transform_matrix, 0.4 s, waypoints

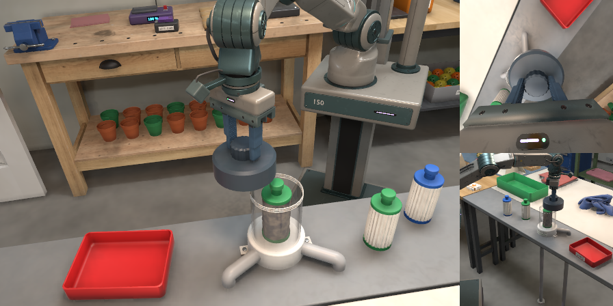R 720 -59 266, -1 -1 -100, -29 -96 1, 47. Camera 1222 201 650, -71 -41 -57, -46 89 -6
matrix: 0.957 -0.290 -0.006 0.720 -0.290 -0.957 -0.009 -0.059 -0.004 0.010 -1.000 0.266; gripper: 0.047

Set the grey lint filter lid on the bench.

matrix: 0.833 -0.554 -0.012 0.740 -0.554 -0.832 -0.018 -0.119 0.000 0.022 -1.000 0.258; gripper: 0.037
